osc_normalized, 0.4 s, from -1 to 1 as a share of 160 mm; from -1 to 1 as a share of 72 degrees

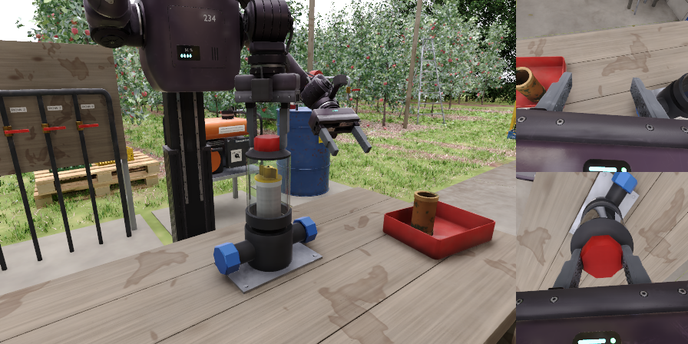R 546 -4 259, 0 0 -100, 72 70 0, 48. L 531 222 218, 82 -15 -56, -18 -98 0, 76. Base. Camera 1039 -282 362, -85 44 -28, 46 89 -2

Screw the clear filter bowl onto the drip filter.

[-0.001, 0.002, -0.007, -0.001, 0.000, -0.571, 0.30, 0.000, 0.000, 0.000, 0.000, 0.000, 0.000, -0.38, 0.000, 0.000, 0.000]
